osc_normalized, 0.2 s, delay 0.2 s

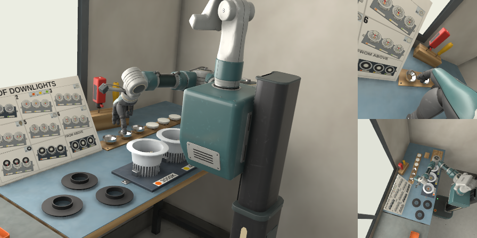R 516 -86 114, -3 0 -100, 87 -49 -3, 96, tips 16 -11 124, 22 103 125, 7 101 126, -10 40 66, -22 39 60. Base. Camera -474 968 664, 54 -78 -33, -80 -59 9

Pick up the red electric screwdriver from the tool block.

[0.050, -0.012, 0.091, 0.002, 0.001, 0.014, -0.85, 0.003, 0.053, 0.007, -0.002, -0.077, 0.006, -0.006, -0.066, 0.001, 0.000, 0.000, 0.000, 0.000, 0.000, 0.000, 0.000, 0.000, 0.000]
